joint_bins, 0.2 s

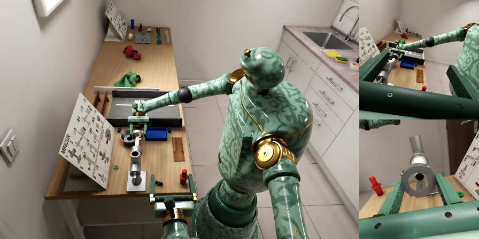R joints 60 24 -65 29 -60 111 -150, 553 -155 933, -6 100 0, 100 6 0, 59. L joints 41 85 -43 105 -26 81 -121, 397 281 1164, 6 -100 0, -100 -6 0, 110. Torso joints 346. Base. Camera 439 743 1811, -8 -76 -65, -100 3 8

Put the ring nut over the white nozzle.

126 125 131 132 131 120 133 113 128 128 128 128 128 128 128 255 128 128 128 128
